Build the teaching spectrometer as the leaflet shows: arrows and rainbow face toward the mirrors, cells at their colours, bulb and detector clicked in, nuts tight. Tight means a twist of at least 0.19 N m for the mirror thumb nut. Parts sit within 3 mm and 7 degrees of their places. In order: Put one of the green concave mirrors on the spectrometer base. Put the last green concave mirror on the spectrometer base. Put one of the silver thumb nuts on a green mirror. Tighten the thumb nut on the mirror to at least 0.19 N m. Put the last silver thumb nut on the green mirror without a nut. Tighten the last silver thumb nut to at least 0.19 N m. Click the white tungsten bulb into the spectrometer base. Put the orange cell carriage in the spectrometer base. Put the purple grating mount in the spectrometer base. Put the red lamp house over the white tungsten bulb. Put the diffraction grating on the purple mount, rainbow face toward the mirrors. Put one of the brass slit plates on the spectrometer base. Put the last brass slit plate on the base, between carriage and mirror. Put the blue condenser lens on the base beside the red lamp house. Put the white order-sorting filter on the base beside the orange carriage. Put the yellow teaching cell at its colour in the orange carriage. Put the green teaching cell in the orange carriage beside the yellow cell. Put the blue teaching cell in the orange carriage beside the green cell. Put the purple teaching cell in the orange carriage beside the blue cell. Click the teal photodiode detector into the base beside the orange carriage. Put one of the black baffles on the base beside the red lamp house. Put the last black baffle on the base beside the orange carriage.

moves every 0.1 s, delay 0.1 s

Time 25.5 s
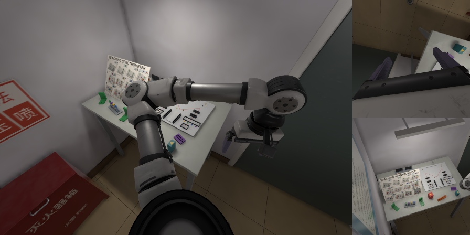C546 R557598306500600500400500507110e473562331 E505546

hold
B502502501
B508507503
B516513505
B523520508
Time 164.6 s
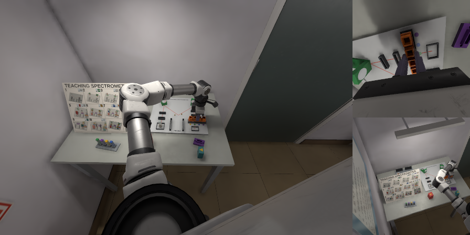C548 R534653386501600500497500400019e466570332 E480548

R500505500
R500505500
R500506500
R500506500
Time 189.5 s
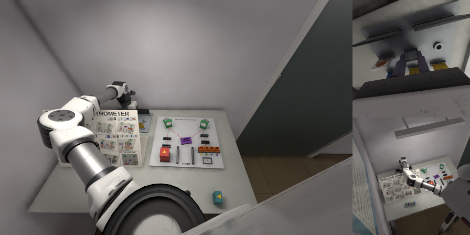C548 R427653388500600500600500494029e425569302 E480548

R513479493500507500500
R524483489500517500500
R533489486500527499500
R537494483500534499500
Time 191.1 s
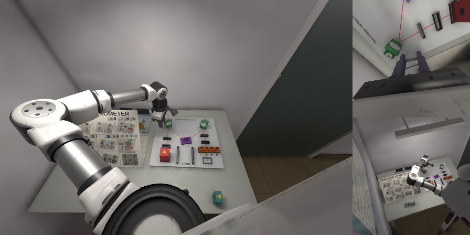C548 R484641362499600501458500409029e425559300 E480548

R538497483500539499500
R538497483500539500500
R538498483500538500500
R537501483500534500500
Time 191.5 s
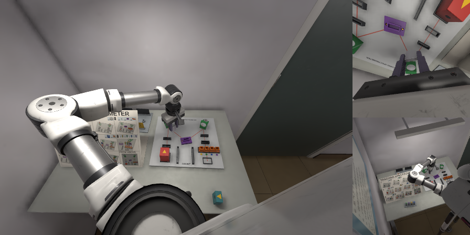C548 R501640355500600501414500449029e430560306 E480548

R534505484500527500500
R524509488500516500500
R513511494500506500500
R506508497500502499500
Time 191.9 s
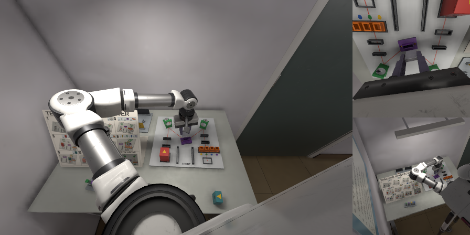C548 R513643349500600501402500480029e435562312 E480548

R502504499
R500502500500500500500
R500501500
hold
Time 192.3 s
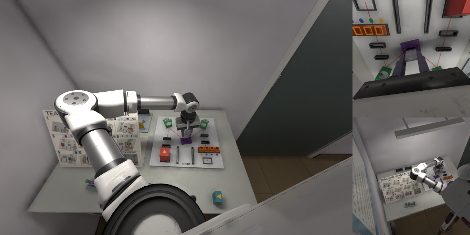C548 R514645349500600501402501481029e435563312 E480548

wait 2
R500501500
R501503500
R501505499500501500500
R501506499
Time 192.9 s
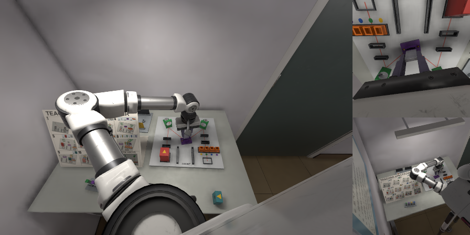C548 R515645349500600501402501481029e435563313 E480548

R501506499
R501505499
R500505500
R500506500
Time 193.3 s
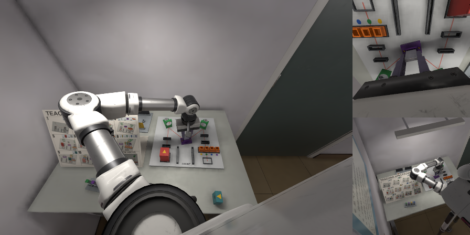C548 R515648348500600501402501482029e436564313 E480548

R500507500
R500506500
R500505500
R500505500
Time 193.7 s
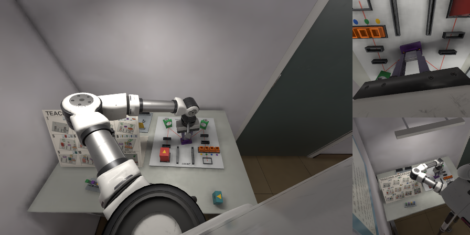C548 R515651348500600501402501482029e436566314 E480548

hold
R500500500
R500500500500500500500
hold
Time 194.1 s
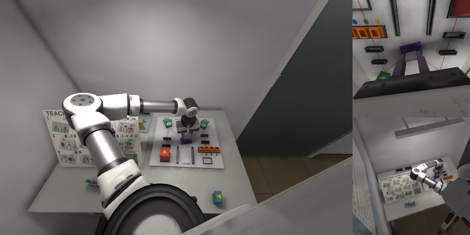C548 R515651348500600501402500482029e436566314 E480548

hold
hold
hold
R500500499500500500511
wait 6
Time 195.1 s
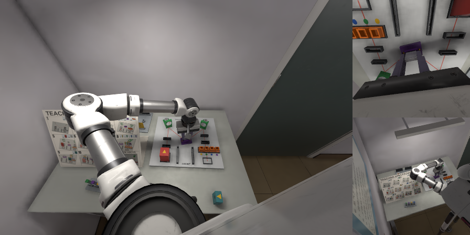C548 R515651348500600502402500482029e436566314 E480548

hold
hold
hold
R500498501
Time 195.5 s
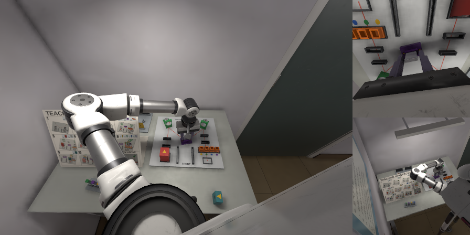C548 R515651348500600501402500482040e436566314 E480548

R500488501
R498478501500499500500
R490476503500493500500
R482480505500486500481
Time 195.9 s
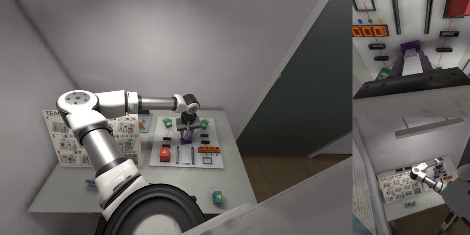C548 R513643349500600501402500478040e434561311 E480548

R475487507500475500500
R472494508500465500500
R472498509500460500500
R474499508499459500500
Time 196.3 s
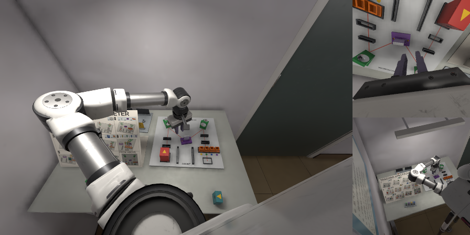C548 R502640352499600501423501436021e429558304 E480548

R474499507499458500500
R474499507500458500500
R474500507500459500500
R473500508500459500500
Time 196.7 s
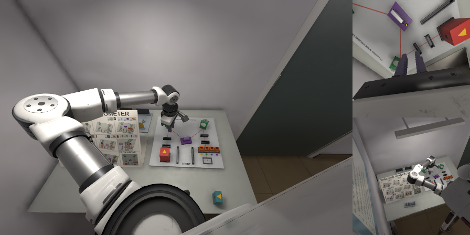C548 R490639355499600500476500403021e425556299 E480548

R473500508500458501500
R474499507500458501500
R475499507500459500500
R474500508500459500500
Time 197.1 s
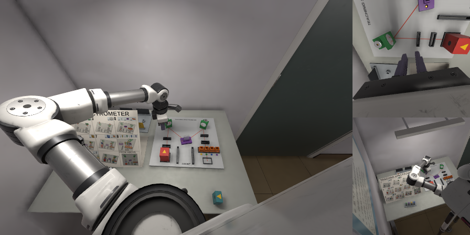C548 R479639358499600500538500407021e423554294 E480548

R473500508500458500500
R474499507500458500500
R474499507500459500500
R474500508501459500500
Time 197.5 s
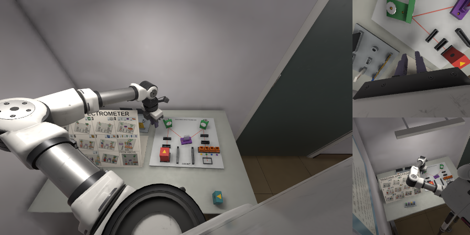C548 R467639361500600499585500447021e421552290 E480548

R474500508501458500500
R474499508500458501500
R474499508500459501500e497500495
R474500508500459500500e494509495
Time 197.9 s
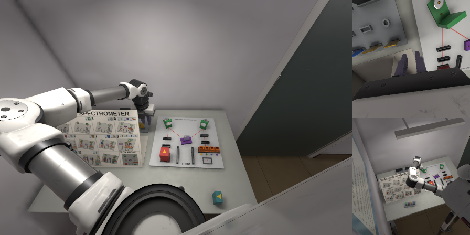C548 R456638365500600500600500508021e420551288 E480548

R474500507500459500500e495507495
R474500507500459500500
R474500507500458501500
R474499508500458501500
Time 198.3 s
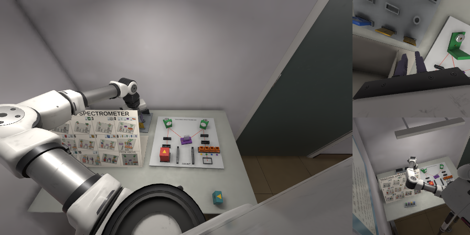C548 R445638368500600500576500565021e419552287 E480548

R474499508500459500500
R473500508501459500500
R471504508500462501500
R472507508500468501500
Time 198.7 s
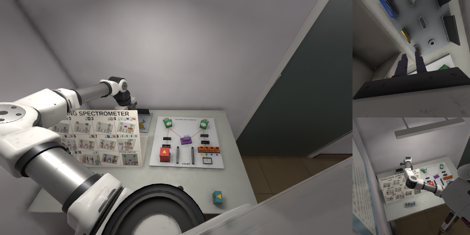C548 R433639371500600500526500597021e419551287 E480548

R479511506500480500500
R487512504500491500500
R494509502500497501500
R498504501
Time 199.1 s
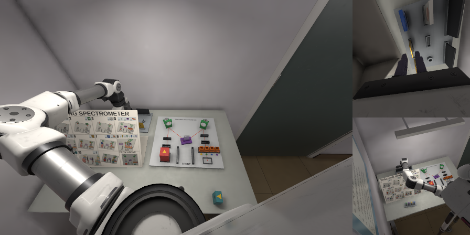C548 R426643373500600500506500600021e419554289 E480548

hold
hold
R500509500500499500500
R499516500
R499519500
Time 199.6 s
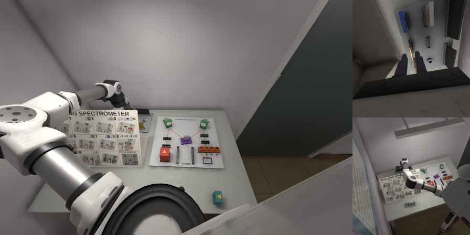C548 R426646373500600500505500600021e419556290 E480548

R500516500500500500479
R501510500
hold
hold
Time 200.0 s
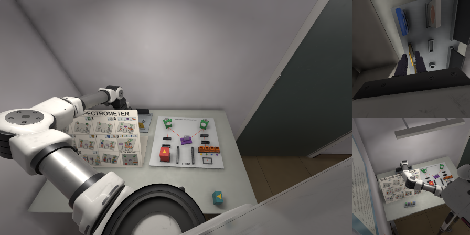C548 R426651373500600500505500600021e419559290 E480548

hold
hold
R500498500
R500492500
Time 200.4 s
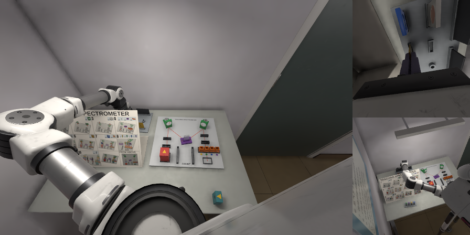C548 R426651373500600500505500600003e419559290 E480548

R500484500
R501474500
R503465499
R507457497
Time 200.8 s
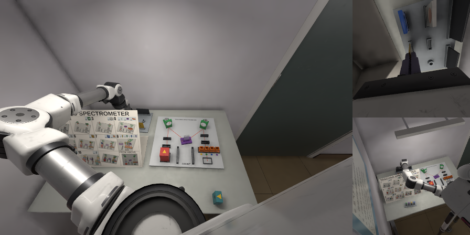C548 R426643373500600500505500600003e420553288 E480548

R512453495e498486487
R519457493500499499500e493498485
R525463491e493502488
R533469488e497497491
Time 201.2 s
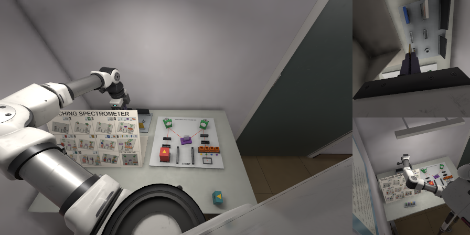C548 R433624371500600500504500600003e418549283 E480548

R541475485e497500493
R548483483e498502497
R552490481500499500500e500500500
R555498480e500508506
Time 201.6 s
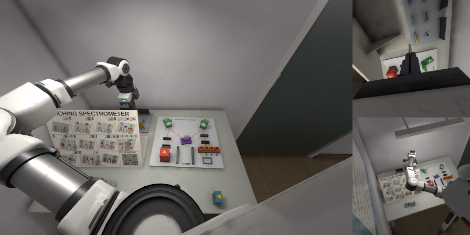C548 R451614364500600500504500600003e417548281 E480548

R556504480e502509511
R552513481
R547520483
R538528486500499499500
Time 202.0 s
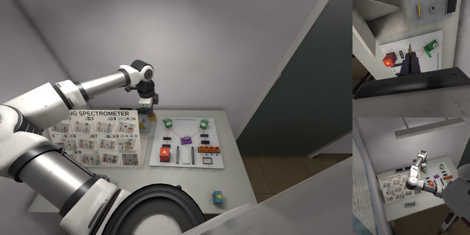C548 R474618356499600500503500600003e419551286 E480548

R529535489
R520541493
R514542495
R508534497
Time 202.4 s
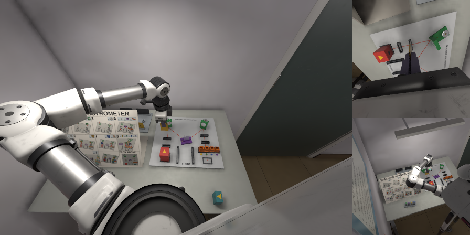C548 R486634352500600500502500600003e421557293 E480548

R503523499500500500500
R500512499
R500505500
hold
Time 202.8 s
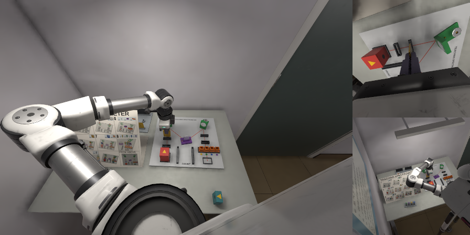C548 R487642351500600500502500600003e421560295 E480548

hold
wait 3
R499501500
R499503500
R498505500500500499500
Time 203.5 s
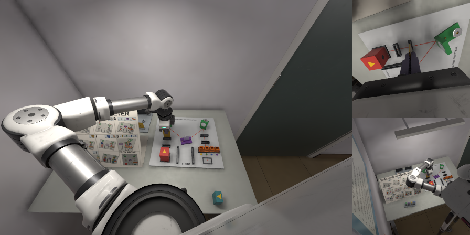C548 R487643351500600500502500600003e421561295 E480548

R499505500
R499505500
R500505500
R500506500
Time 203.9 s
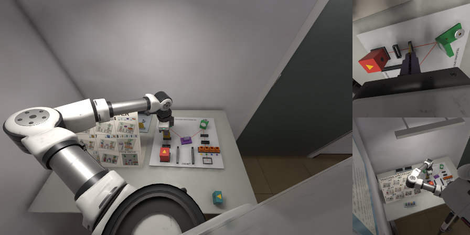C548 R487646351501600500502500600003e421562295 E480548

R500506500
R500506500
R500506500
R500505500
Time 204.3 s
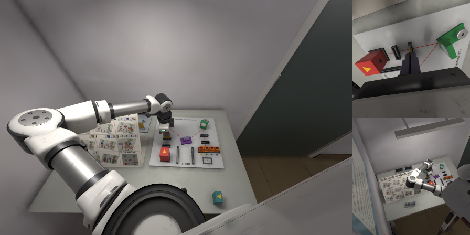C548 R487648351501600500502500600003e421564295 E480548

R500505500
R500505500
hold
R500500500
